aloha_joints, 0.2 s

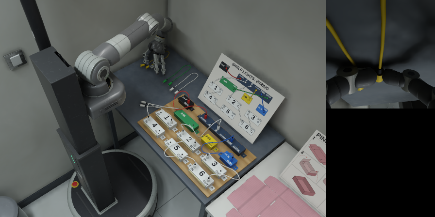R joints -15 87 26 47 -49 100 94, 546 277 829, -56 -10 -82, -1 -99 13, 6, tips 0 -17 158, 30 117 164, 0 12 160, -30 118 163. Torso joints 906. Base. Camera -321 -952 2187, 40 50 -76, 78 -63 0
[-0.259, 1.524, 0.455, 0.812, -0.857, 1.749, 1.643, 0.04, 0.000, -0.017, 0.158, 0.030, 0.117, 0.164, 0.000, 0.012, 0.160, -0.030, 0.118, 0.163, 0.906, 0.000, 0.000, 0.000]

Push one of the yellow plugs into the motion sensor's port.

[-0.258, 1.520, 0.454, 0.816, -0.856, 1.750, 1.644, 0.00, 0.000, -0.010, 0.154, 0.030, 0.115, 0.165, 0.000, -0.001, 0.153, -0.030, 0.116, 0.164, 0.906, 0.000, 0.000, 0.000]
